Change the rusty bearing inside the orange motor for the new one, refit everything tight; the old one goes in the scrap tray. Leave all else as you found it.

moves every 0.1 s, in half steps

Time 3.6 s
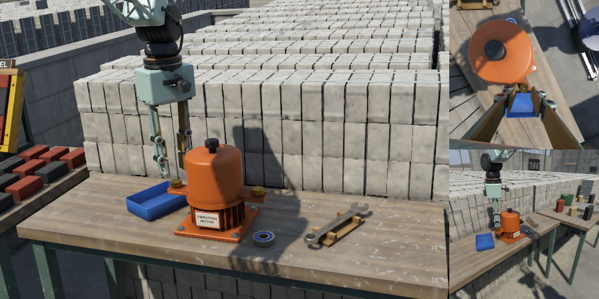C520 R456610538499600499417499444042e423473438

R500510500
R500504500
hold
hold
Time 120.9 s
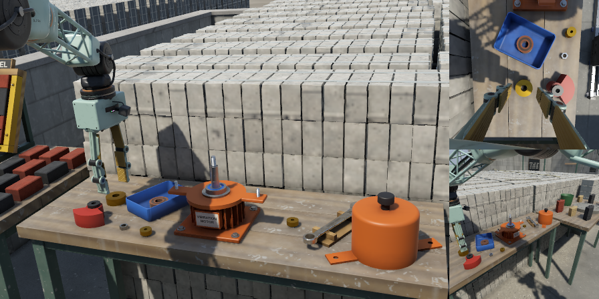C520 R408631570501600500451500413073e396508459

hold
hold
R500524500
R500546500
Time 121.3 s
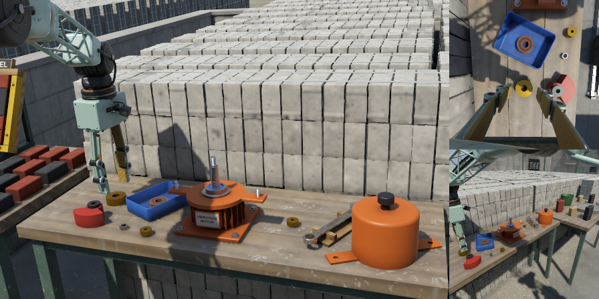C520 R408632570500600500451500413073e396508459

R500558500
R500544500
R498524500
hold
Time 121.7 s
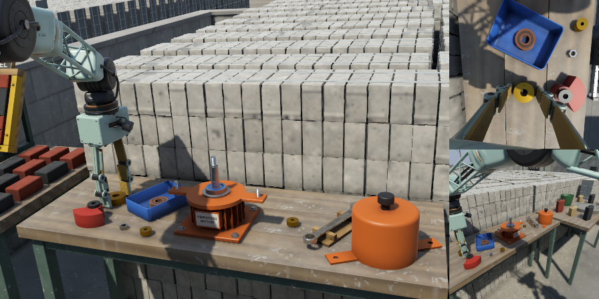C520 R408642570500600500451500413073e396514460

R500498500
R500498500500500500460
R500502500500500500460
R500500500500500500460
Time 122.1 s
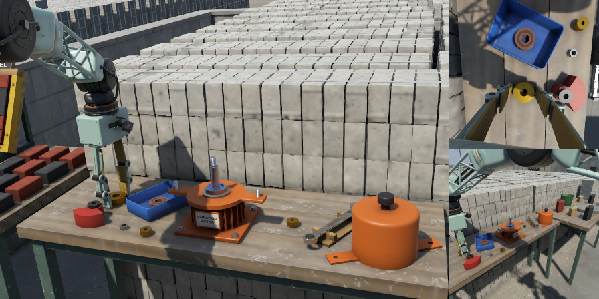C520 R408642570500600500451500413063e396514460

R500500500500500500460
R500498500500500500490
R500500500500500500490
R500498500500500500490
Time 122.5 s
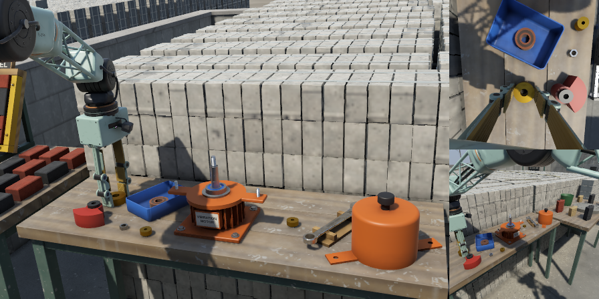C520 R408642570500600500451500413056e396514460

hold
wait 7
R502466500
R505432497
R514402491498498500500
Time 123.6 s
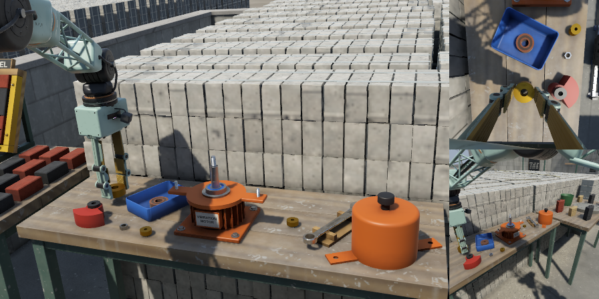C520 R409635569500600500451501413056e396509459

R524398487
R540404477
R553412469
R567430459500498502500
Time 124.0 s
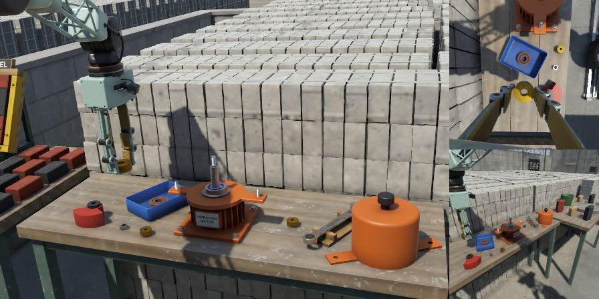C520 R418614564500600500452501412056e400495454

R576440453
R582450452
R584456452
R585460449496498499500
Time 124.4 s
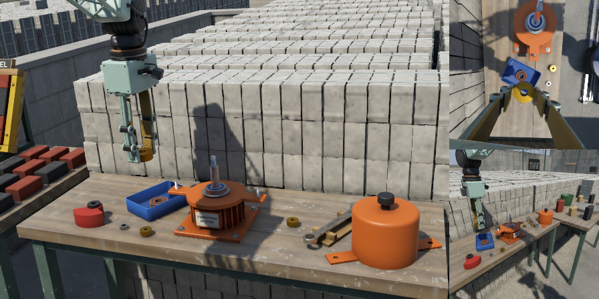C520 R436604554499600501453501412056e410481446

R585458449
R585458449
R585458449
R584458452498498498500
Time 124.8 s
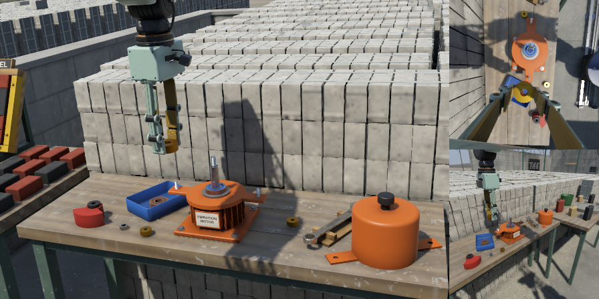C520 R454596543499600501454500411056e420472438

R584460452
R583458450
R583462450
R578474453
